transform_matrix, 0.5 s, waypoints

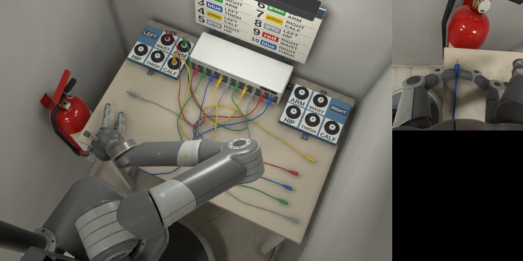R 307 356 9, 10 70 -70, 99 2 16, 5, tips 0 -16 157, 30 121 160, 0 12 160, -30 121 160. Base. Camera 61 -271 1470, 29 21 -93, 52 -85 -3
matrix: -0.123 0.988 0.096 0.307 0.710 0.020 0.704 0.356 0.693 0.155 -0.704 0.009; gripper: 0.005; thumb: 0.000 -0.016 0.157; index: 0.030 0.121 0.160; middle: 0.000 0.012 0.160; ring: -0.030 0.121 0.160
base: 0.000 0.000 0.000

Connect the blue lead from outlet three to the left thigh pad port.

matrix: -0.183 0.978 0.103 0.317 0.707 0.058 0.705 0.356 0.684 0.202 -0.701 0.033; gripper: 0.000; thumb: 0.000 -0.003 0.150; index: 0.030 0.106 0.170; middle: 0.000 -0.009 0.146; ring: -0.030 0.106 0.170
